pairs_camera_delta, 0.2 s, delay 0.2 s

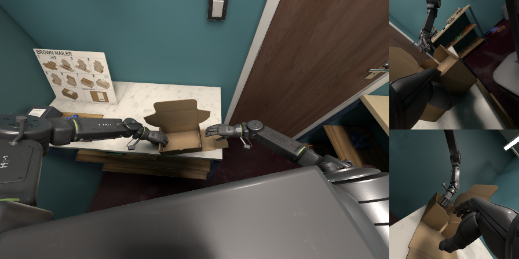R 93 41 671, -61 36 70, -79 -35 -51, 64, tips 13 2 105, 17 79 106, 4 79 105, -11 80 102, -24 80 90. L -179 86 709, 9 51 86, -100 6 6, 4, tips 13 -33 103, 17 -50 105, 4 -50 104, -10 -49 102, -23 -50 92. Base. Camera 668, 0 -51 -86

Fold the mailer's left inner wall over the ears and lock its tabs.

R: position x=+114 y=+0 z=+24 rotation rx=-0.1 ry=+0.0 rz=-0.1 grip=+3 thumb thumb_x=+0 thumb_y=-3 thumb_z=+0 index index_x=+0 index_y=+1 index_z=+0 middle middle_x=+0 middle_y=+1 middle_z=+0 ring ring_x=+0 ring_y=+0 ring_z=+0 little little_x=+0 little_y=+0 little_z=+0 | L: position x=+0 y=+3 z=+6 rotation rx=+0.1 ry=-0.2 rz=+0.0 grip=-4 thumb thumb_x=+2 thumb_y=-18 thumb_z=-8 index index_x=-1 index_y=+10 index_z=-3 middle middle_x=-1 middle_y=+3 middle_z=-2 ring ring_x=+0 ring_y=+2 ring_z=+0 little little_x=+0 little_y=+0 little_z=+0 | base forward=+0 left=+0 turn_left=+0.0
